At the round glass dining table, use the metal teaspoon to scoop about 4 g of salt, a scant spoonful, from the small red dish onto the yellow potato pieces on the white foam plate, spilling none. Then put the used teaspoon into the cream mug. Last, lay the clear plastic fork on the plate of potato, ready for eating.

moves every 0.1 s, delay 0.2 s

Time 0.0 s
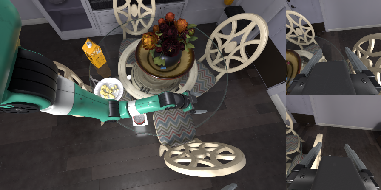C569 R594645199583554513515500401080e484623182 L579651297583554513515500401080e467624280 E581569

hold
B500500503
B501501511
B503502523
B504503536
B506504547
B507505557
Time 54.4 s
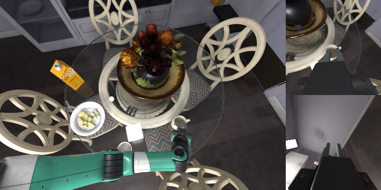C569 R432679101408500461490596525022e492620130 L551669275534570562594478473017e470616233 E542569

hold
hold
hold
hold
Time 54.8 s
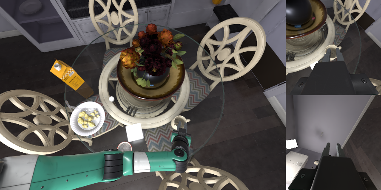C569 R432679101408500461490596525022e492620130 L551669275534570562594478473017e470616233 E542569

hold
hold
hold
hold
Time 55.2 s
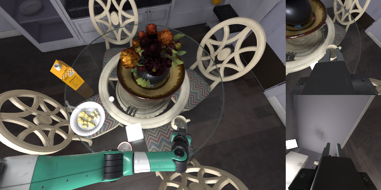C569 R432679101408500461490596525022e492620130 L551669275534570562594478473017e470616233 E542569

hold
hold
hold
hold
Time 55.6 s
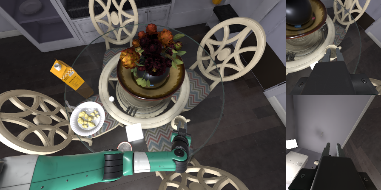C569 R432679101408500461490596525022e492620130 L551669275534570562594478473017e470616233 E542569

hold
hold
hold
hold
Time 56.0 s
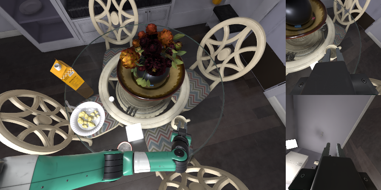C569 R432679101408500461490596525022e492620130 L551669275534570562594478473017e470616233 E542569

hold
hold
hold
hold
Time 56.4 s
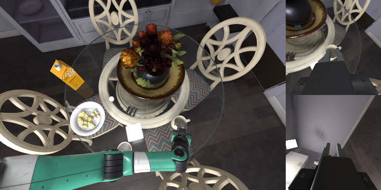C569 R432679101408500461490596525022e492620130 L551669275534570562594478473017e470616233 E542569

hold
hold
hold
hold
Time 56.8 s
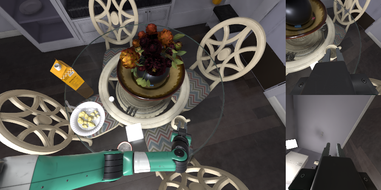C569 R432679101408500461490596525022e492620130 L551669275534570562594478473017e470616233 E542569

hold
hold
hold
hold
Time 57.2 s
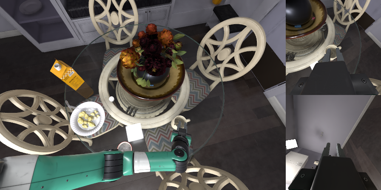C569 R432679101408500461490596525022e492620130 L551669275534570562594478473017e470616233 E542569

hold
hold
hold
hold
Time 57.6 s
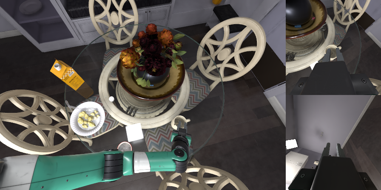C569 R432679101408500461490596525022e492620130 L551669275534570562594478473017e470616233 E542569

hold
hold
hold
hold
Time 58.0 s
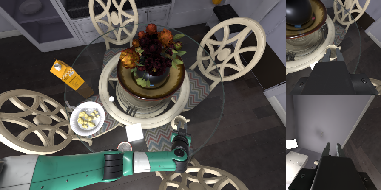C569 R432679101408500461490596525022e492620130 L551669275534570562594478473017e470616233 E542569

hold
hold
hold
hold
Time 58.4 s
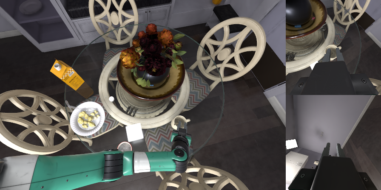C569 R432679101408500461490596525022e492620130 L551669275534570562594478473017e470616233 E542569

hold
hold
hold
hold
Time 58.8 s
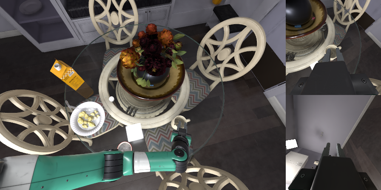C569 R432679101408500461490596525022e492620130 L551669275534570562594478473017e470616233 E542569

hold
hold
hold
hold
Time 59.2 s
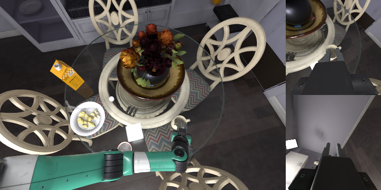C569 R432679101408500461490596525022e492620130 L551669275534570562594478473017e470616233 E542569

hold
hold
hold
hold
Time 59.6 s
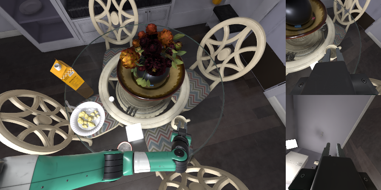C569 R432679101408500461490596525022e492620130 L551669275534570562594478473017e470616233 E542569

hold
hold
hold
hold
